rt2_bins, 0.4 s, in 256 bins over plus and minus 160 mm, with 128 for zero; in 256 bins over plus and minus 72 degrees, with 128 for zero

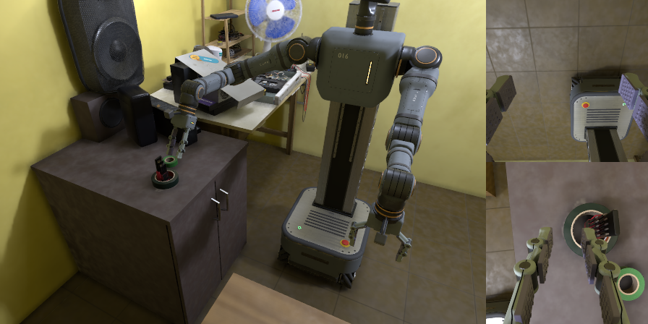R 558 -504 827, 53 -7 -85, -12 -99 1, 32. L 641 217 760, 0 0 -100, 0 -100 0, 106. Camera 1325 172 1446, -74 -38 -56, -46 89 -1

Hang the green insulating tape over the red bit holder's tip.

0 107 109 123 130 155 177 48 128 128 128 128 128 128 0
